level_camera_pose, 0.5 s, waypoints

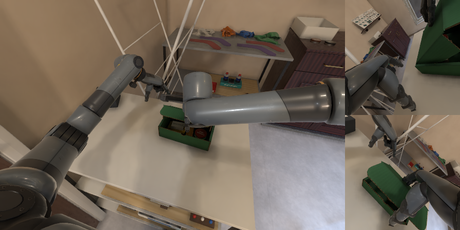R 63 428 416, 0 100 -7, 16 7 98, 96, tips 17 -13 122, 29 108 123, 6 107 125, -18 107 121. L -73 473 611, 7 100 6, -93 8 -35, 71, tips 16 12 122, 29 -106 124, 6 -44 75, -13 -40 67. Base. Head 17 45. Camera 1383, 0 70 71, 100 0 0
R516607354500600493516507598096t500500500i500500500m500500500r500500500 L482618403507600506407508465071t500500500i500500500m500500500r500500500 B500500500 E500500

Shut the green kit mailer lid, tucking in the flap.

R516607354500600492516508598096i500502498 L496620404505599509402503520071r500501500
